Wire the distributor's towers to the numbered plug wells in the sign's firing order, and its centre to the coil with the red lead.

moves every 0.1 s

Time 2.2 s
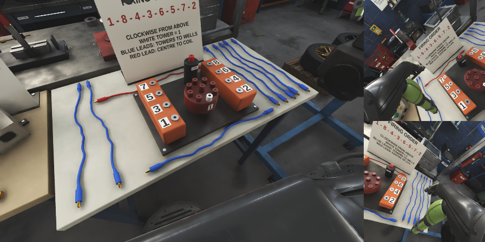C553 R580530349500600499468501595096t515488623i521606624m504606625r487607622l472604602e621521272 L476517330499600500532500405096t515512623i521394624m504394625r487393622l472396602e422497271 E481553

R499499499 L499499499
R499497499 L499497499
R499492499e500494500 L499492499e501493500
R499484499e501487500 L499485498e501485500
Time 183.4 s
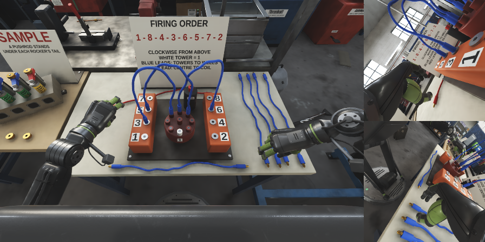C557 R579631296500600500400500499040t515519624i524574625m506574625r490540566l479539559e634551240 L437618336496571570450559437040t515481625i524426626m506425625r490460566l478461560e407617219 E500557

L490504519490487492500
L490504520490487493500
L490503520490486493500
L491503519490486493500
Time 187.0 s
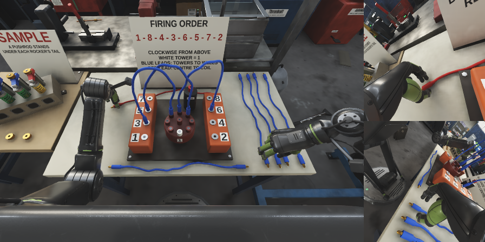C557 R579631296500600500400500499040t515519624i524574625m506574625r490540566l479539559e634551240 L424638361500600500545500411022t515470624i523434625m506433625r490460566l479461559e428620270 E500557

Lt500502500i500499500m500499500r500500501l500500501
Lt500502500i500499500m500500501
Lm500500501
L499500499
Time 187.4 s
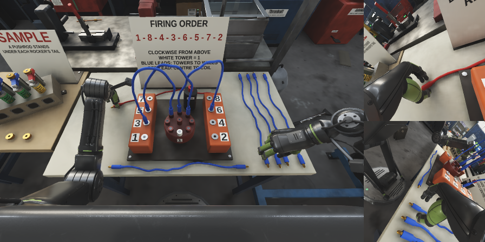C557 R579631296500600500400500499040t515519624i524574625m506574625r490540566l479539559e634551240 L424638361500600500545500411024t515472624i523433625m506433626r490460566l478461560e428620270 E500557

L499502499l501500500
L499504499
L499505499
L500505499
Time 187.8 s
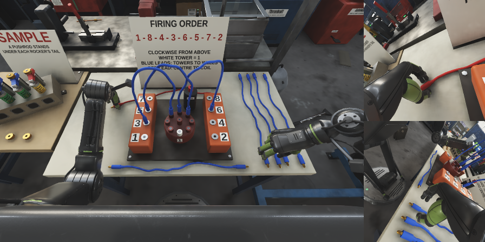C557 R579631296500600500400500499040t515519624i524574625m506574625r490540566l479539559e634551240 L424640361500600500545500411024t515473624i523433625m506433626r490460567l479461560e428621269 E500557

L499499499
Lm500499500
hold
hold
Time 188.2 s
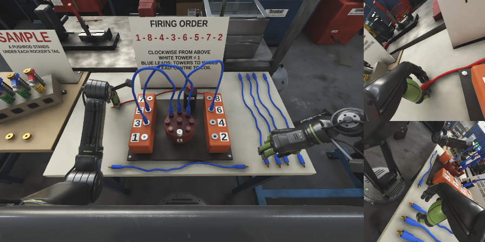C557 R579631296500600500400500499040t515519624i524574625m506574625r490540566l479539559e634551240 L424640361500600500545500411024t515473624i523433625m506434625r490460567l479461560e428621269 E500557

hold
hold
L500498499t500497500i500504500m500505500
L500497499501501500500
Lt500496500i500504500m500505500
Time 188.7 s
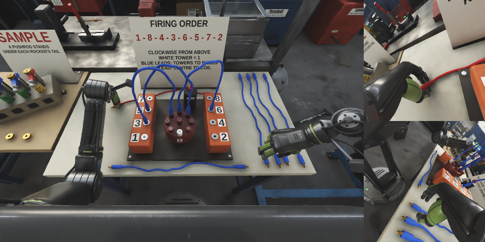C557 R579631296500600500400500499040t515519624i524574625m506574625r490540566l479539559e634551240 L424639361500600501544501410018t515470624i523436625m506437625r490460567l479461560e428621269 E500557

L499500499t500497500i500504500m500505500
Lt500497500i500504500m500505500
Lt500497500i500504500m500505500
Lt500497500i500505500m500499500
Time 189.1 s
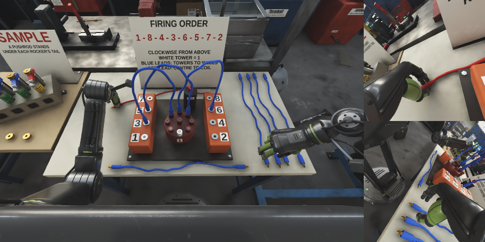C557 R579631296500600500400500499040t515519624i524574625m506574625r490540566l479539559e634551240 L424639361500600501544501410012t515468624i524440625m506441626r490460567l479461560e428621269 E500557

Lt500501500i500501500m500501499
Lt500496499i500502499m500503498r500500499l500500499
Lt501491497i499503498m500506497r500500497l500500497
L499500499t501488496i499505498m500506498
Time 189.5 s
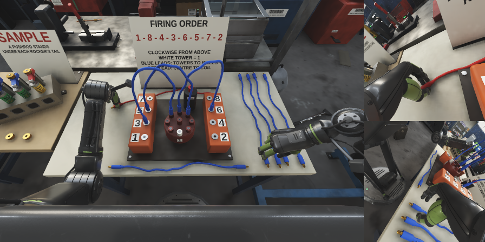C557 R579631296500600500400500499040t515519624i524574625m506574625r490540566l479539559e634551240 L424640361500600501544501410011t515467624i524441625m506442625r490460565l479461558e428621269 E500557

L497499498r500500497
L495499496r500500497l501499497
L492498492500499500500r500500497
L489498486500497500500r500500497
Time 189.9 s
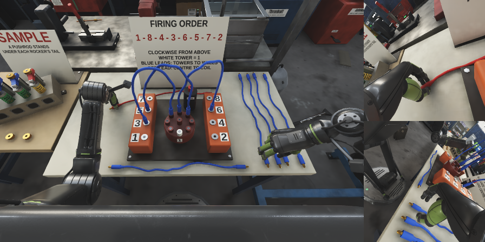C557 R579631296500600500400500499040t515519624i524574625m506574625r490540566l479539559e634551240 L422639359500600501545501411010t516466623i524441625m507442625r490460561l479460555e427621268 E500557

L487498478500495500500r500500497l500500498
L487498472500493500500
L488498466500491500500t500491497i499506498r500499497l500500498
L490499460499489500500
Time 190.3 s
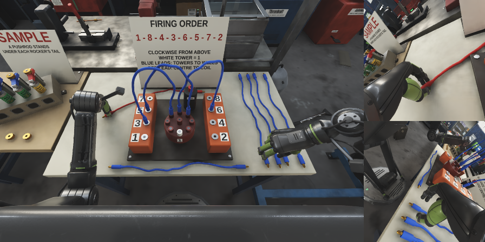C557 R579631296500600500400500499040t515519624i524574625m506574625r490540566l479539559e634551240 L418639348500600501553501415010t516466623i524441625m507442625r490460559l479460553e426624259 E500557

L493499458499487500500l500499498
L496499459500486500500
L499500462500485500500r500499499e502505474
L501500464499484500500e497502477
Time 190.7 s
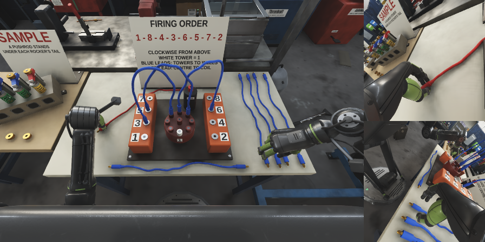C557 R579631296500600500400500499040t515519624i524574625m506574625r490540566l479539559e634551240 L416639329500600501572501431010t516466623i524441625m507442625r490459557l478459551e428627246 E500557

L503500466499483500500
L506501467499482500500r499499499l500499499e521505483
L507501468499482500500e525505484
L507500469499482500500e522503485
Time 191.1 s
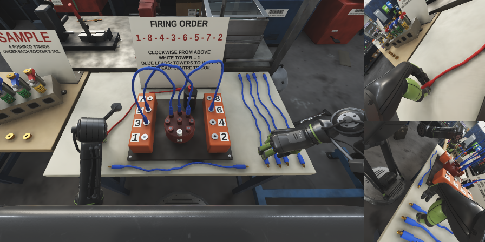C557 R579631296500600500400500499040t515519624i524574625m506574625r490540566l479539559e634551240 L419639315499600501588501453010t516467623i524441625m507442625r490458556l478458551e435629238 E500557

L506500470500482500500e518502486
L505500472500484500500
L504501477499487500500
L503501482499489500500
